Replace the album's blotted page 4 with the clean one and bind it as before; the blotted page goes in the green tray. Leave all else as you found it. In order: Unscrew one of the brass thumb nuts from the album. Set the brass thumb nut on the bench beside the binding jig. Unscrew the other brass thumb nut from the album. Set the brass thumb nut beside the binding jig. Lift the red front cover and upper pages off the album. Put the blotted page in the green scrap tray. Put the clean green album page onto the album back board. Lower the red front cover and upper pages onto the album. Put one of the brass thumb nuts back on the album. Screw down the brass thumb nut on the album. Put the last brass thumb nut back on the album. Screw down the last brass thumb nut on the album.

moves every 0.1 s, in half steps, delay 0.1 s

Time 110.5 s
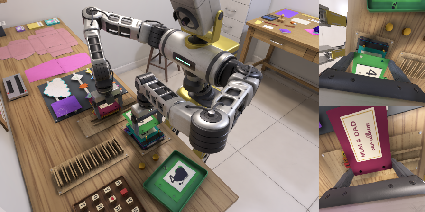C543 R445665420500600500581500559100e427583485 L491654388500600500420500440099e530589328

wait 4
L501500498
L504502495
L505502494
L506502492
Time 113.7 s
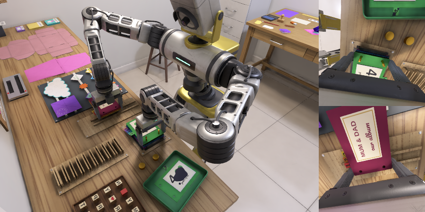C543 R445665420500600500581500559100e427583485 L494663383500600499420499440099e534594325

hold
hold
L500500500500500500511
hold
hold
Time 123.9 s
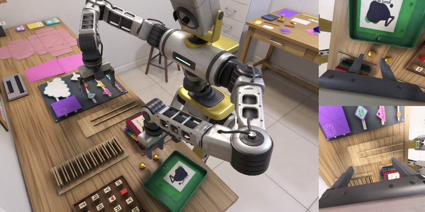C543 R440633419500600500581500559110e431573490 L497662363500600500430500428047e552593318

L503530500
L501532498
L500530500
L500522500
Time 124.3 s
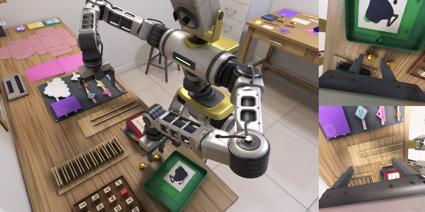C543 R440633419500600500581500559110e431573490 L498667363500600500430500428047e552596318

L500512500
hold
hold
L500500500499500502465
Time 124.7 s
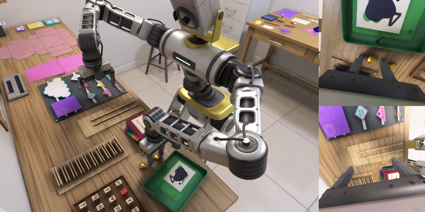C543 R440633419500600500581500559110e431573490 L498670363500600500430500428047e551598318

hold
L500500500500500500500
hold
hold
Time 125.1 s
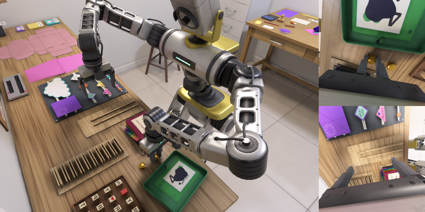C543 R440633419500600500581500559110e431573490 L498670363500600500430500428023e551598318

hold
L500486500
L500472500
L500460500
L502454501500496500500
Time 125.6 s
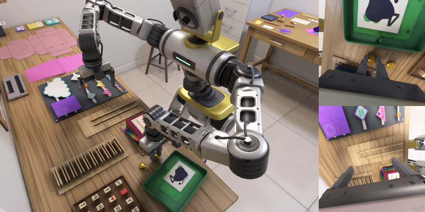C543 R440633419500600500581500559110e431573490 L498667363500600500430500428023e552597318

L500452503500476500500
L499452504500452500500e500468503
L500452510500422500500
L503456520500398500500
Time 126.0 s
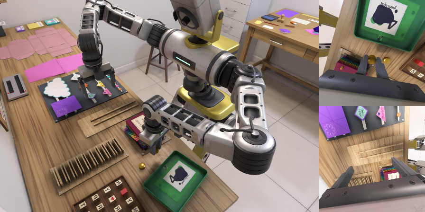C543 R440633419500600500581500559110e431573490 L498657364499600500444500417023e552591318

L503464532501388498500
L502472544501388498500e469474514
L503482552500386500500e465472516
L503492555500386500500e461478518
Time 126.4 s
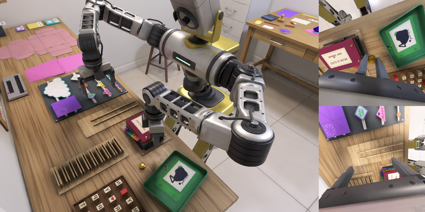C543 R440633419500600500581500559110e431573490 L498650369500600500510500400023e549586320

L506498555500386500500e460482520
L503500555500386500500e457480523
L503502552500386500500e459482524
L504506548502388501500e465484523
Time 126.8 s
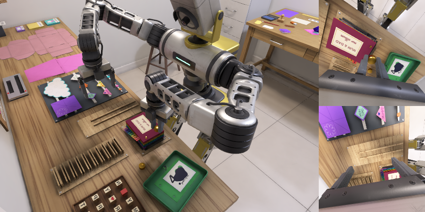C543 R440633419500600500581500559110e431573490 L499648382500600499586499450023e540581324

L503512532502408501500
L501514516500434500500
L499510504501464498500
hold
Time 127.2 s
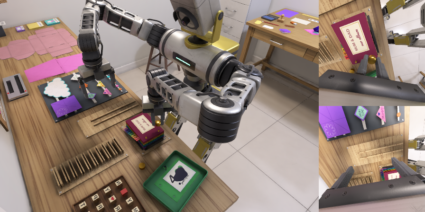C543 R440633419500600500581500559110e431573490 L500650390500600499599500515023e534579328

hold
hold
hold
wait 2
L503510492500498500500
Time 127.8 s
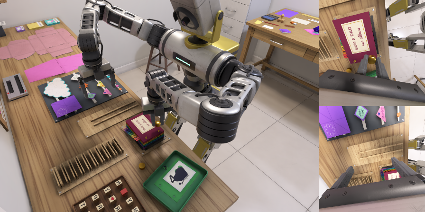C543 R440633419500600500581500559110e431573490 L499651390501600500598499520023e534579328

L507520485499496502500
L505522486
L503518490
L501516496
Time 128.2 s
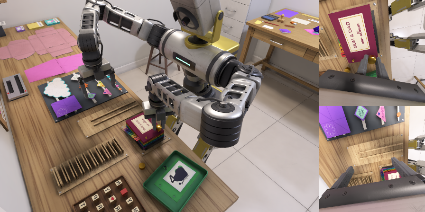C543 R440633419500600500581500559110e431573490 L500654388500600500598500522023e535581327

L501514498
hold
hold
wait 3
L500502500500550500500
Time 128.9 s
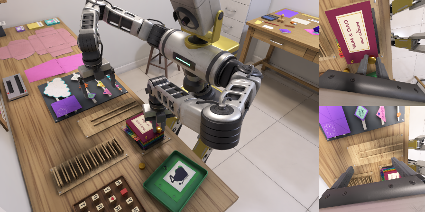C543 R440633419500600500581500559110e431573490 L500656387500600500598500522023e535583327

L500502500500600500500
L500502500500620500500e500502500
L500502500500622500500
L500502500500622500500
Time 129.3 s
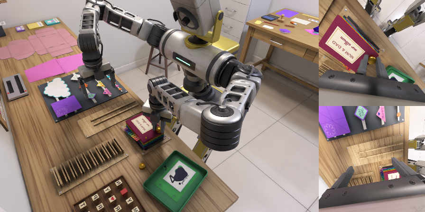C543 R440633419500600500581500559110e431573490 L501656387500600500589500455023e535583326

L499502502500622500500
L499502502500622500500
L499502502500622500500e498504499
L500502500500622500500
